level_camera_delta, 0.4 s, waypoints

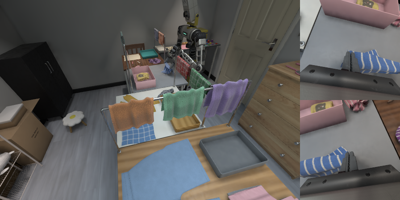R 170 682 1625, -61 79 -12, -20 0 98, 2. L 211 681 1427, -60 79 -12, -20 0 98, 2. Base. Camera 1583, -4 64 77, 100 6 0

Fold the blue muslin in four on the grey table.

R485475495500500498501 L484475493500500498501 B500500500
